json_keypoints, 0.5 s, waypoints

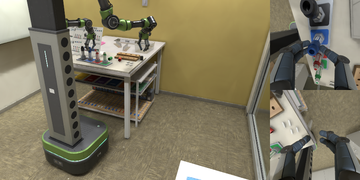R 483 -405 937, 0 0 -100, -25 -97 0, 24, tips 0 -21 145, 12 20 147, -12 20 147. L 409 103 882, -24 5 -97, 95 -18 -25, 24, tips 0 20 145, 12 -21 146, -12 -20 147. Base. Camera -1124 -1146 1437, 80 40 -45, 46 -89 2
{"right": {"points": [483.2, -404.1, 1057.2, 488.3, -383.4, 937.1, 477.3, -425.6, 937.3], "thumb": [0.0, -20.8, 145.2], "index": [11.5, 20.1, 146.8], "middle": [-11.5, 19.8, 146.9]}, "left": {"points": [438.3, 97.7, 998.5, 430.3, 99.5, 876.8, 388.3, 107.2, 887.6], "thumb": [0.0, 20.4, 145.0], "index": [11.5, -21.0, 146.4], "middle": [-11.5, -20.3, 146.6]}, "base": [0.0, 0.0, 0.000]}

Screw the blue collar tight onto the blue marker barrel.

{"right": {"points": [483.1, -404.0, 1057.3, 488.1, -383.3, 937.2, 477.2, -425.5, 937.4], "thumb": [0.0, -21.1, 145.3], "index": [11.5, 19.9, 146.1], "middle": [-11.5, 19.7, 146.9]}, "left": {"points": [435.3, 118.0, 999.1, 431.4, 116.6, 876.3, 384.9, 94.9, 889.4], "thumb": [0.0, 25.0, 145.0], "index": [11.5, -24.4, 146.5], "middle": [-11.5, -24.7, 146.7]}, "base": [0.0, 0.1, 0.000]}
